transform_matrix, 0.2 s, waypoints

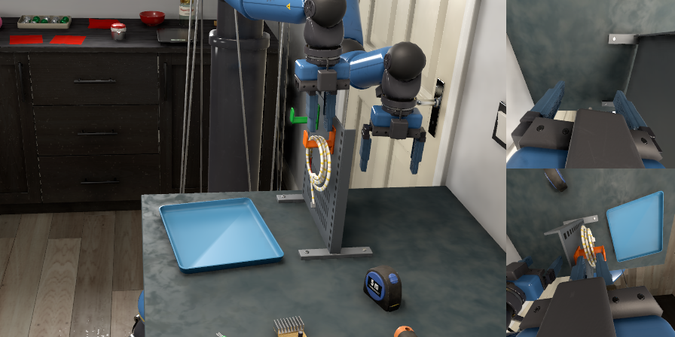R 637 174 264, 5 4 -100, 17 -99 -4, 21. L 578 332 157, 0 0 -100, 0 -100 0, 94. Camera 1851 34 749, -90 1 -43, -1 100 5
right matrix: 0.985 0.167 0.047 0.637 0.165 -0.985 0.044 0.174 0.054 -0.035 -0.998 0.264; gripper: 0.021
left matrix: 1.000 0.000 -0.001 0.578 0.000 -1.000 0.000 0.332 -0.001 0.000 -1.000 0.157; gripper: 0.094

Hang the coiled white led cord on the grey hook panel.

right matrix: 0.987 0.154 0.047 0.638 0.152 -0.987 0.043 0.167 0.053 -0.035 -0.998 0.287; gripper: 0.027
left matrix: 1.000 0.000 0.000 0.578 0.000 -1.000 0.000 0.332 0.000 0.000 -1.000 0.157
